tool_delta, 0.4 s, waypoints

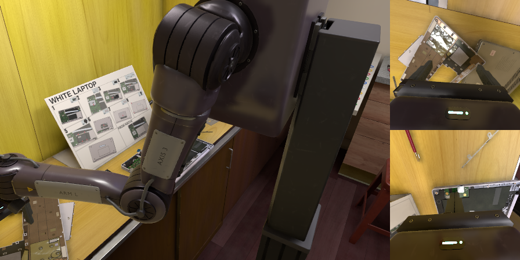R -33 714 1101, 0 100 0, 84 0 -54, 0. L -426 631 479, 0 100 0, -48 0 -88, 110. Base. Camera 1501, 3 54 84, 100 -5 0

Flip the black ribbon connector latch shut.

R506500484500500508540 L499500501 B499499500
